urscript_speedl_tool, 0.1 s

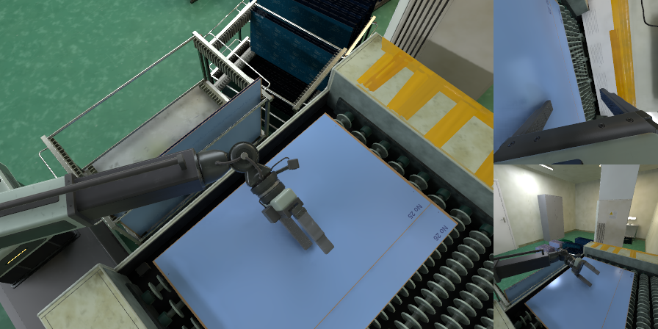R 135 818 161, 63 34 -70, 23 -94 -25, 108. Camera 1737, -2 91 40, 100 2 0

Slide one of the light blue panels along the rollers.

speedl(in_tool([0.000, -0.064, -0.174, 0.00, 0.00, 0.00]), a=5)
rq_move(0)
